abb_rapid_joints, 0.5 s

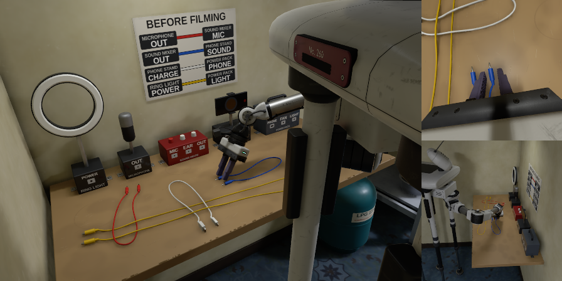R joints 35 96 -103 120 -69 50 137, 567 267 16, -24 47 -85, 89 45 -1, 25. Torso joints 635. Base. Camera -315 352 583, 90 -5 -44, -9 -99 -7
MoveAbsJ [35.4,96.5,-103.3,120.3,-69.1,50.1,137.3], vmax, fine, tool0;
g_MoveTo 25.0;
Set_torso [634.7];
Set_base [0.0,0.0,0.0];

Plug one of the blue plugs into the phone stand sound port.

MoveAbsJ [35.4,96.4,-103.4,120.4,-69.1,50.1,137.2], vmax, fine, tool0;
g_MoveTo 0.1;
Set_base [0.1,0.0,0.0];
